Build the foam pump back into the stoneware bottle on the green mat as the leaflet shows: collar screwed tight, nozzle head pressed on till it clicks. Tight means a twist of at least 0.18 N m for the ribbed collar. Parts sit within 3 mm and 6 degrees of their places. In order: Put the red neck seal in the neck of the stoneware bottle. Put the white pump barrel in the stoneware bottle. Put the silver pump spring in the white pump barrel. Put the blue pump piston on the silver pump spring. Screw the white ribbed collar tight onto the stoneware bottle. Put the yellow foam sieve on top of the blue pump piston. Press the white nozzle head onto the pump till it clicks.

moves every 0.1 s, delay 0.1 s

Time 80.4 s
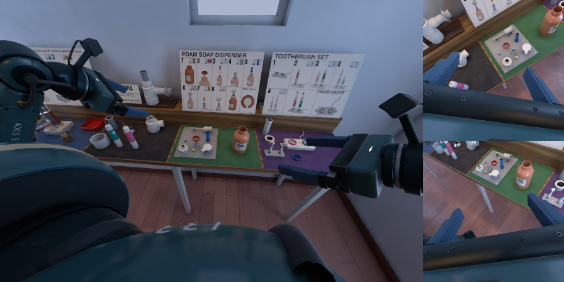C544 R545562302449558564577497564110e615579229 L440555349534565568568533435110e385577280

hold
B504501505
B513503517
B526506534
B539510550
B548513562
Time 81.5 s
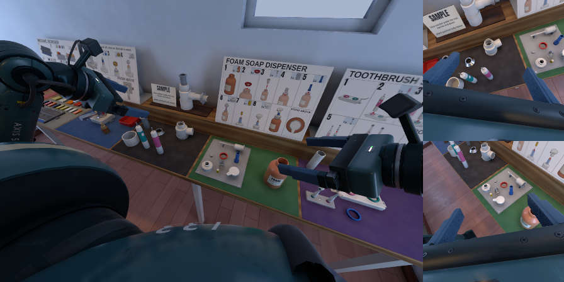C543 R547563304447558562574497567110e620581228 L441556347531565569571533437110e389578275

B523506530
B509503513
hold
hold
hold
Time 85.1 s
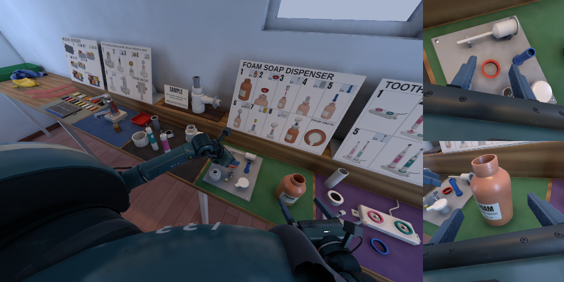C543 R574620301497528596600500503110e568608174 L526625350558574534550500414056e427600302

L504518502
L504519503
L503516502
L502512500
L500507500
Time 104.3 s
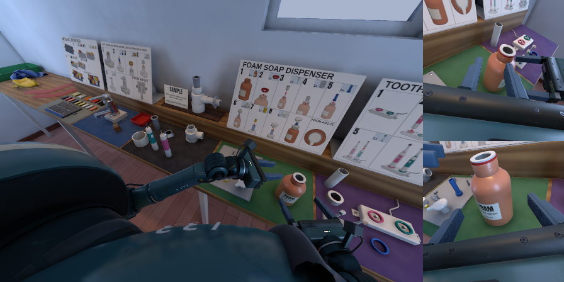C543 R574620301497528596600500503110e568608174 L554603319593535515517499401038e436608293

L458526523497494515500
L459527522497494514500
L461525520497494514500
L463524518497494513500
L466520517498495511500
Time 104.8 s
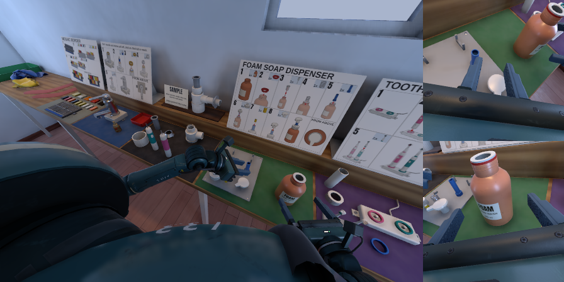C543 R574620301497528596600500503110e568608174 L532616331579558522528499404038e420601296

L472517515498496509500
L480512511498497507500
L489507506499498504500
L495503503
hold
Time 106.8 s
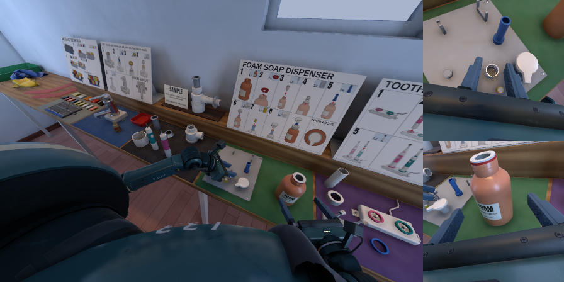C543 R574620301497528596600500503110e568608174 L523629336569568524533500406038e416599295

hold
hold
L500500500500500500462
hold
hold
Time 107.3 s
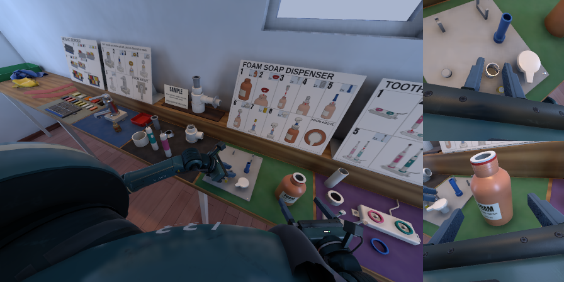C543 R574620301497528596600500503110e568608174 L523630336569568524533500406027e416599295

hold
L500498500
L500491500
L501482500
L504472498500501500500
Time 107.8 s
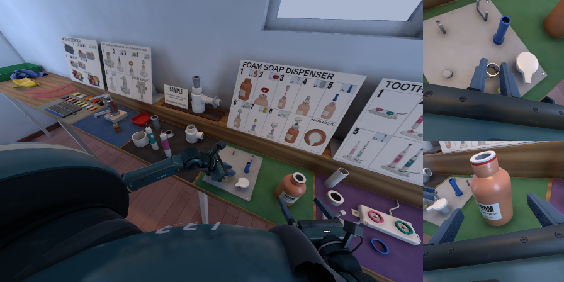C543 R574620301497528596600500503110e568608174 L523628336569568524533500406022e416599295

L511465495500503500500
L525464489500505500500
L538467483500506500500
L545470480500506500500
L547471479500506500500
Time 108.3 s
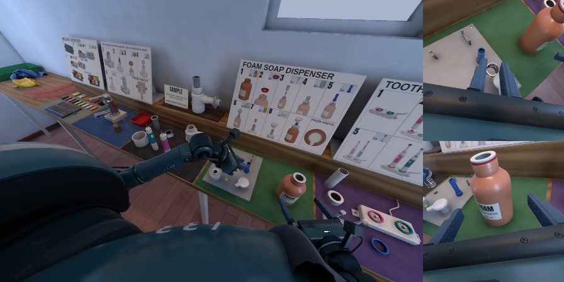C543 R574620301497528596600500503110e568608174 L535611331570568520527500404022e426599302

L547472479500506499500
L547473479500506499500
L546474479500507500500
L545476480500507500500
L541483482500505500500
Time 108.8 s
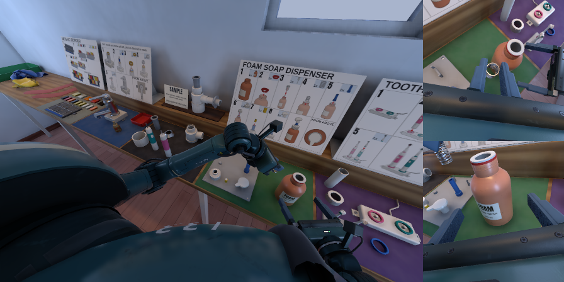C543 R574620301497528596600500503110e568608174 L560597320572568512516500401022e453599310

L536492484500504500500
L529498487
L520501491499502499500
L510502495
L503501499
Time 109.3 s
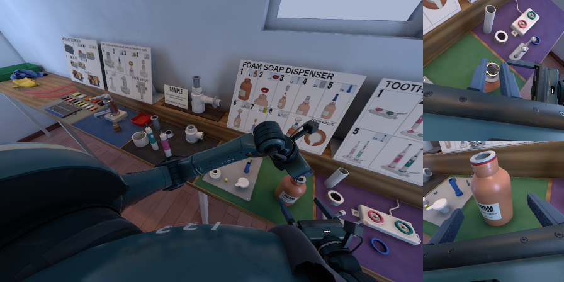C543 R574620301497528596600500503110e568608174 L575594314573568507510499401022e470596311

hold
L500500500
hold
L500503499
L500507499
L500509500
L500509500
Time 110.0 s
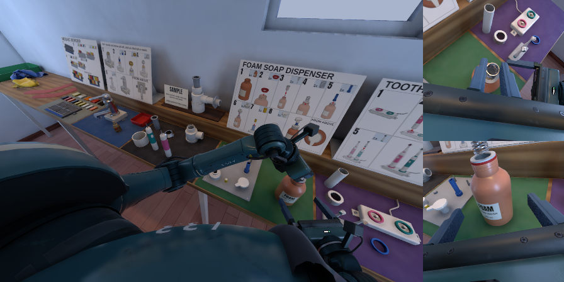C543 R574620301497528596600500503110e568608174 L575596313573568507510499401022e470596310

L500509500
L500510500
L500510500
L500509501
L499505501
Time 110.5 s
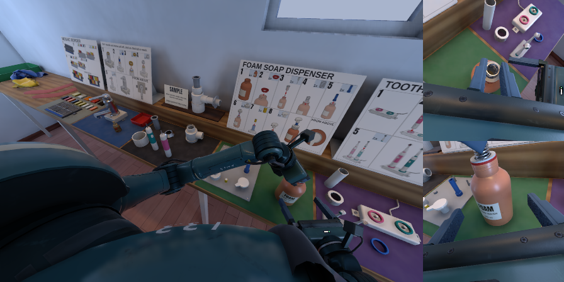C543 R574620301497528596600500503110e568608174 L575601313573568507510499400022e469598309

hold
hold
hold
L501500500500500500514
hold
hold
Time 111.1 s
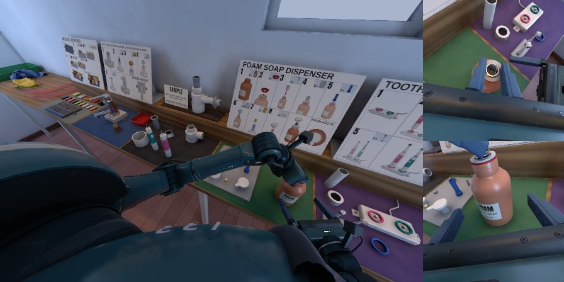C543 R574620301497528596600500503110e568608174 L575602313573568507510499400029e468598309

hold
L497496499
L492489499
L483488505501499500500
L472494516501497500500
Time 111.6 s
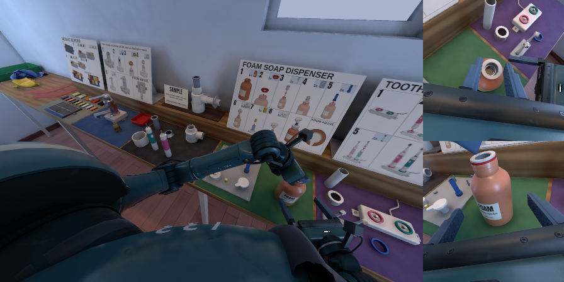C543 R574620301497528596600500503110e568608174 L573599313573568507510499401036e467598309

L464505526500496499497
L461515533500495499500e456506497
L461522535501495499500
L462524535501494498500
L464524533500494498500
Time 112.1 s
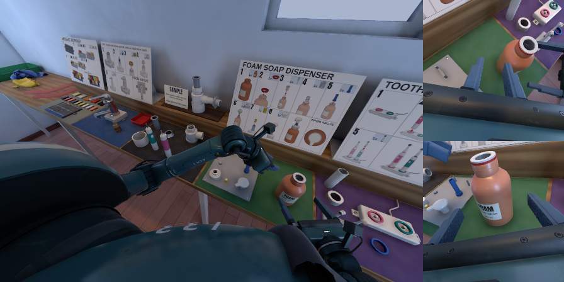C543 R574620301497528596600500503110e568608174 L555605328573566514518501402033e449599310

L467523531500495499500
L473518525501496499500
L480512518
L488507511500498500500
hold
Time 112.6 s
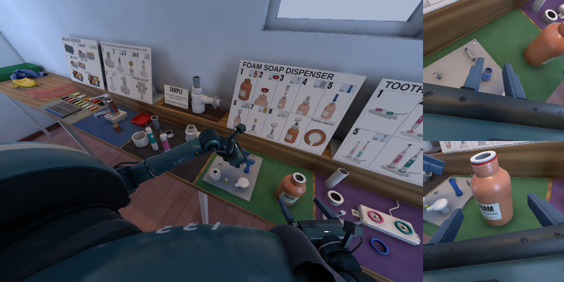C543 R574620301497528596600500503110e568608174 L540614341574565519525501403033e432599306

hold
hold
L503507500
L506515500
L507519500500501500500
L505518500
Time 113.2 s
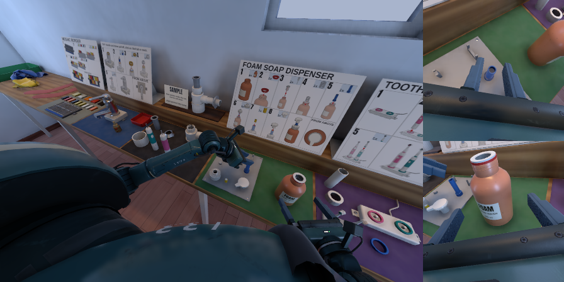C543 R574620301497528596600500503110e568608174 L541617342574565520526500403033e432599306

L502516500
L500514500
L500508500
L500503500
hold
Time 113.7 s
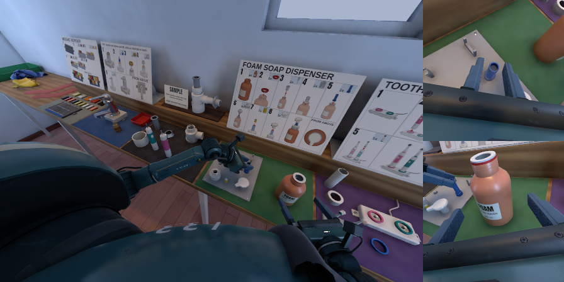C543 R574620301497528596600500503110e568608174 L542625342574565519525500403033e433601304

L500500500500500500467
hold
hold
hold
hold
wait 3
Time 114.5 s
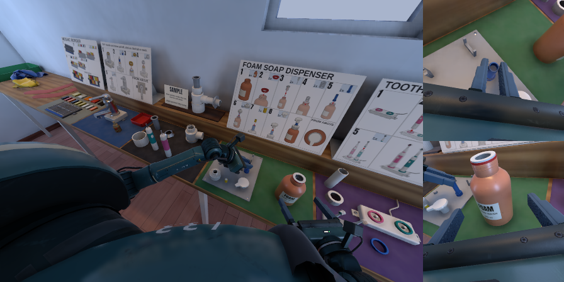C543 R574620301497528596600500503110e568608174 L542625342574565519525500403017e433601304

L500499500
L500493500
L501485499
L503475496500501500500
L506467493500502500500
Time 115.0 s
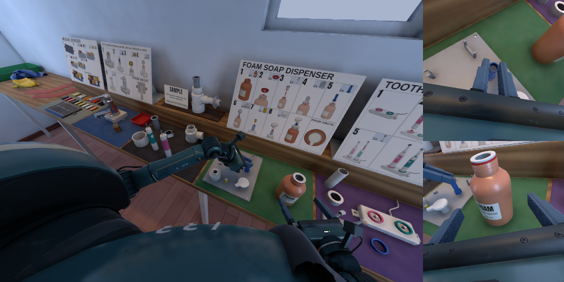C543 R574620301497528596600500503110e568608174 L542622342574565519525500403016e433601304

L511459490500503500500
L516457486500504500500
L523460480500504500500
L528466475500504500500
L532471472500504500500
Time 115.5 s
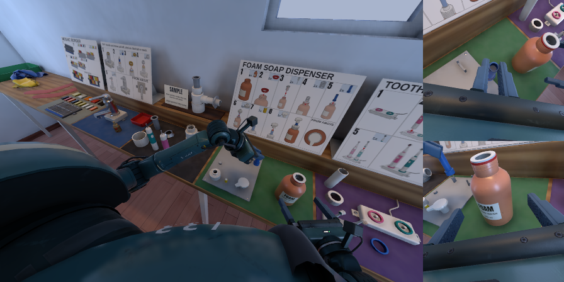C543 R574620301497528596600500503110e568608174 L549602335575565516520500402016e441597311

L533474472500504500500
L533478472500504500500
L531482472500504500500
L529489475500504500500
L526495478
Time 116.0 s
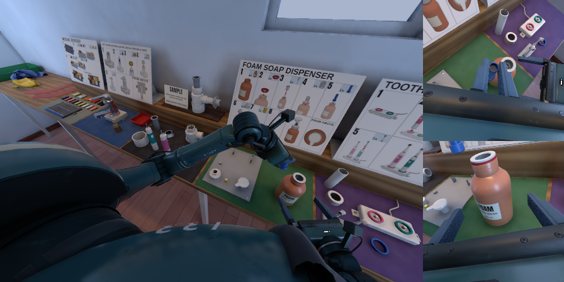C543 R574620301497528596600500503110e568608174 L566589321575565510513501401016e461594315

L520500483499502499500
L513502488
L506502494
L503501498500500500500
hold
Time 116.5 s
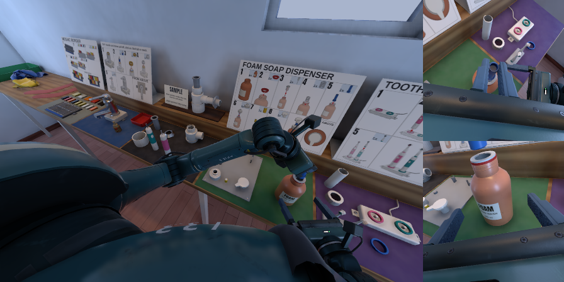C543 R574620301497528596600500503110e568608174 L575589313576564508510500400016e470594313

L500500500
hold
L500503501
L500507501
L500508501e498506496
L500508500
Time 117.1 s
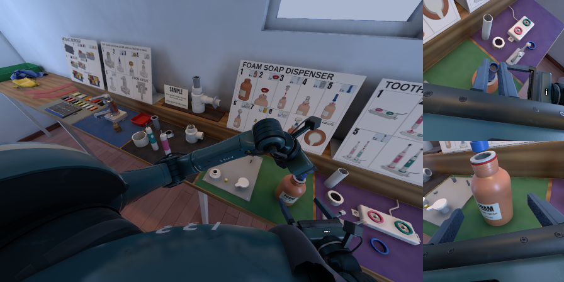C543 R574620301497528596600500503110e568608174 L575590313576564507510500400016e470594313

L500507500
L500508501
L500508501
L500507500
hold
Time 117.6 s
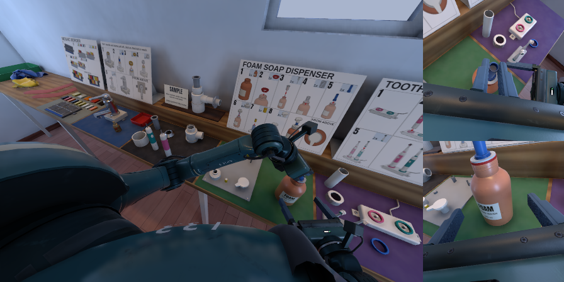C543 R574619301497528596600500503110e568608174 L575594313576564507510500400016e469596311

hold
hold
L500500500500500500514
hold
hold
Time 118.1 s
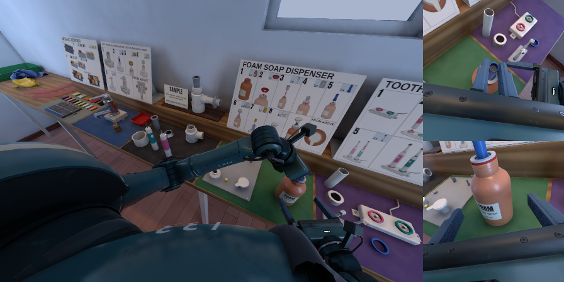C543 R574619301497528596600500503110e568608174 L575595313576564508510500400020e468596311

hold
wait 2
L497496500
L492490499
L484489501499497502534
L475495505496491505500
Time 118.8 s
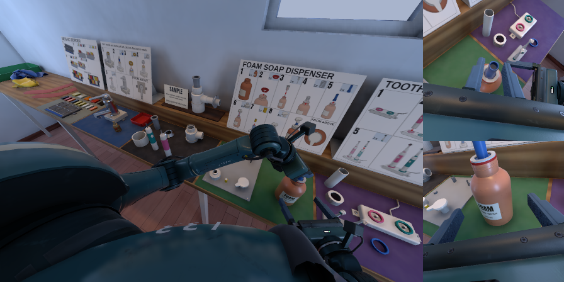C543 R574619301497528596600500503110e568608174 L574593313576564508510500400030e467596311

L467505511492485507500
L461515515489480510500
L458521516488477512500
L458523516488476512500
L458524516487476512500e480498504
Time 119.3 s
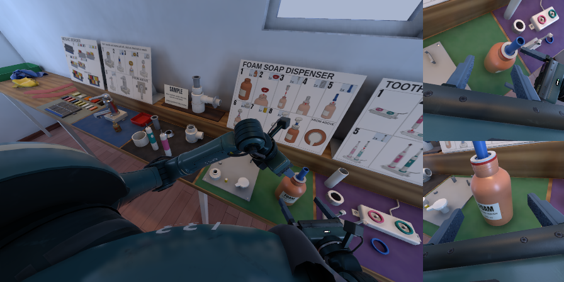C543 R574619301497528596600500503110e568608174 L557596319563576517538490408064e460598311

L458524516487476513500e474487515
L458524515487476513500e472480520
L458525514488476513500e472480518
L459525513487476512500e475482514
L460524513487476512500e478487509
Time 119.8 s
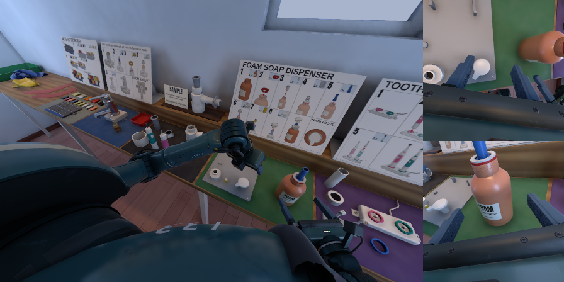C543 R574620301497528596600500503110e568608174 L534609327536591520575484436064e447592317

L462522512488476512500e483490505
L465520510488477512500e485488506
L466518510489479511500e483484508
L465519511490481510500e481487505
L468517510491484508500
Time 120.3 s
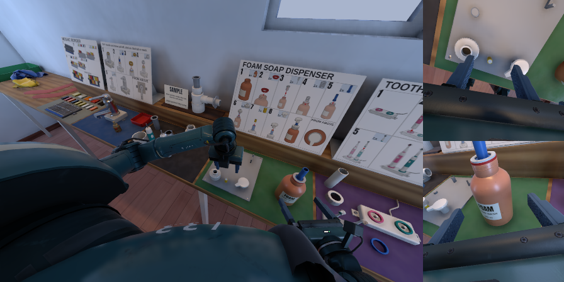C543 R574620301497528596600500503110e568608174 L515620333510599509597493476064e437585321

L477511507493488506500
L487506504496493504500
hold
hold
hold
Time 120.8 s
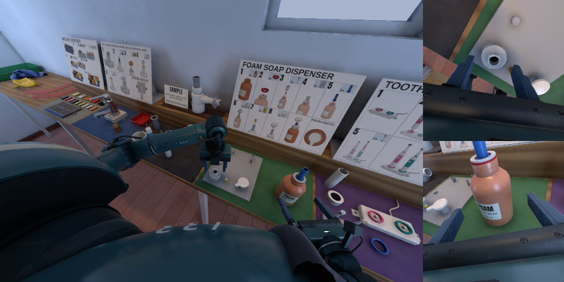C543 R574620301497528596600500503110e568608174 L504625336500600500600500495064e432584321

R500503505e495504506 L500508501
R500507511e490508513 L501515501500500499500
R500509517 L501519501
R500509520 L501518501
R500508521 L500516501
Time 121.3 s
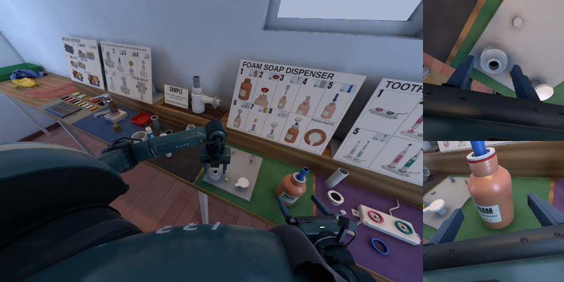C543 R573622305497528596600500503110e566611178 L505630336500600500600500495064e432585320

R499506521 L500514500
R499505518 L500508500
R500504514
R500502508 L500500500
hold
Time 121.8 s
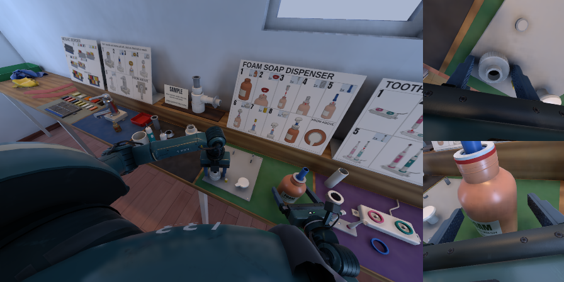C543 R573625315497527596600500503110e565614188 L505636336500600500600500495064e432587318

hold
R500500499500500500460 L500500500500500500460
R500500499500500500460 L500500500500500500460
R500500500500500500460 L500500500500500500460
R500500500500500500460 L500500500500500500460
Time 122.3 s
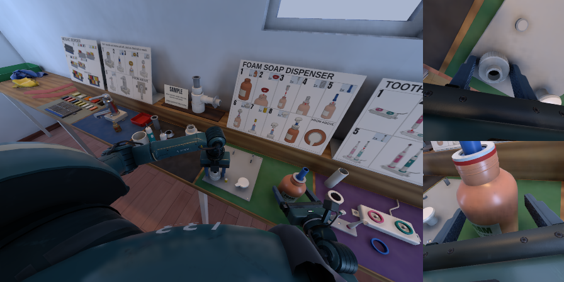C543 R573625316497528596600500504096e565614189 L504636336500600500600500495054e432587318

R500501500500500500460 L500500500500500500490
R500500500500500500460 L500500500500500500490
R500501500500500500490 L500500500500500500490
R500501500500500500490
R500501500500500500490 L500498500
L501491500
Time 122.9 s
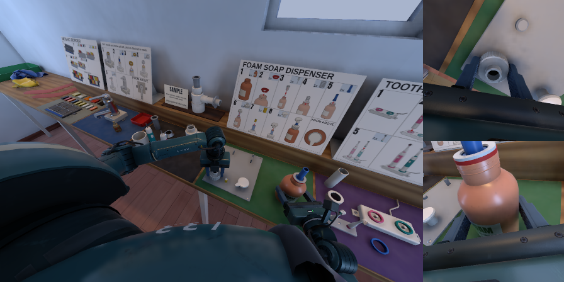C543 R573625316497527596600500504076e565614189 L504636336500600500600500495048e432587318

L503482499500499500500
L508470497500495500500
L515461495500490500500e515485515
L526461491500486500500e524476522
L535466488499484500500e532471524
